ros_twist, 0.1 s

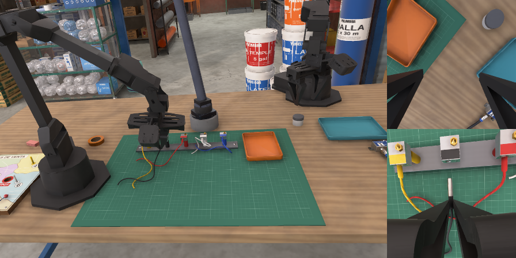R 119 -216 53, -23 5 -97, 54 83 -9, 4. L 282 179 141, -3 -3 -100, -4 100 -3, 66. Camera 812 -440 484, -79 38 -47, 48 87 -9

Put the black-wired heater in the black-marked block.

right_twist: {linear: {x: -0.031, y: 0.015, z: -0.012}, angular: {x: 0.00, y: 0.01, z: 0.03}}
right_gripper: {position: 0.000}
left_twist: {linear: {x: 0.000, y: 0.000, z: 0.000}, angular: {x: 0.00, y: 0.00, z: 0.00}}
left_gripper: {position: 0.066}
